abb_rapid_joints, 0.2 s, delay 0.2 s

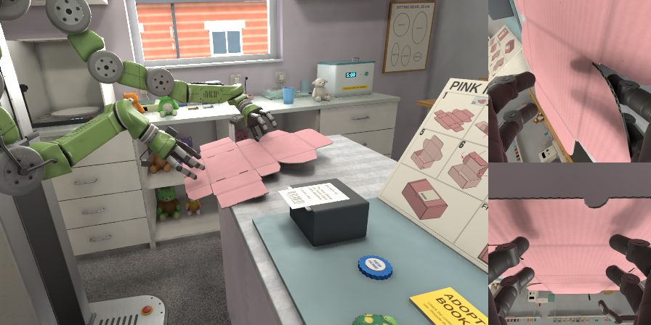R joints -57 -29 27 106 -10 -88 -13, 401 36 879, 72 8 -69, -11 99 0, 80, tips 18 -48 147, 18 48 147, -18 48 147, -18 -48 147. L joints 20 24 33 25 91 -99 -80, 667 179 914, 36 -79 -49, 5 54 -84, 69, tips 18 43 146, 18 -42 147, -18 -43 147, -18 43 146. Torso joints 744. Base. Camera 441 -850 1208, 12 93 -35, 99 -14 -5
T_ROB_R: MoveAbsJ [-57.0,-28.7,26.8,106.0,-10.0,-87.9,-12.7], vmax, fine, tool0;
T_ROB_R: g_MoveTo 79.6;
T_ROB_R: Set_thumb [18.2,-47.9,146.7];
T_ROB_R: Set_index [18.4,47.7,146.6];
T_ROB_R: Set_middle [-18.4,47.6,147.0];
T_ROB_R: Set_ring [-18.4,-47.7,147.0];
T_ROB_L: MoveAbsJ [19.9,23.8,33.4,25.2,91.3,-98.8,-79.7], vmax, fine, tool0;
T_ROB_L: g_MoveTo 69.4;
T_ROB_L: Set_thumb [18.4,43.1,146.3];
T_ROB_L: Set_index [18.4,-42.3,147.0];
T_ROB_L: Set_middle [-18.4,-42.6,146.9];
T_ROB_L: Set_ring [-18.4,43.0,146.4];
Set_torso [743.9];
Set_base [0.0,0.0,0.0];

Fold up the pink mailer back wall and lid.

T_ROB_R: MoveAbsJ [-47.8,-25.3,25.7,103.7,-13.0,-77.2,-23.2], vmax, fine, tool0;
T_ROB_R: g_MoveTo 79.5;
T_ROB_R: Set_thumb [18.2,-48.1,146.7];
T_ROB_R: Set_index [18.4,47.2,147.1];
T_ROB_R: Set_middle [-18.4,48.0,147.0];
T_ROB_R: Set_ring [-18.4,-48.0,147.0];
T_ROB_L: MoveAbsJ [19.9,22.8,34.1,26.3,91.3,-99.0,-81.0], vmax, fine, tool0;
T_ROB_L: g_MoveTo 69.9;
T_ROB_L: Set_thumb [18.4,43.2,146.3];
T_ROB_L: Set_index [18.4,-42.7,147.0];
T_ROB_L: Set_middle [-18.4,-42.9,146.9];
T_ROB_L: Set_ring [-18.4,42.8,146.6];
Set_base [-0.1,-0.1,0.0];
